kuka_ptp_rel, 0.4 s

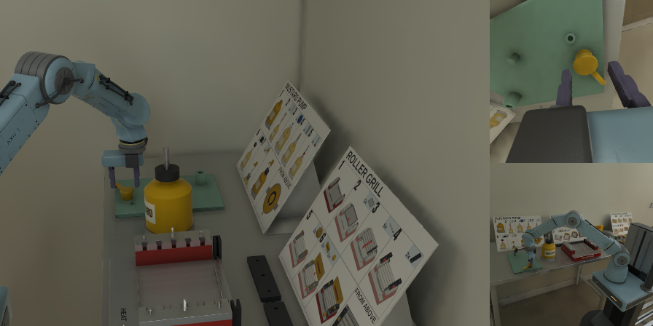R joints 37 54 1 72 -18 63 132, 571 -375 59, 0 0 -100, 9 100 0, 50. Torso joints 532. Base. Camera -1010 -370 784, 90 -17 -39, -18 -98 1

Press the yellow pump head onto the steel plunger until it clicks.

PTP_REL {A1 -0.25, A2 1.52, A3 -0.22, A4 0.67, A5 1.00, A6 -2.65, A7 0.87}
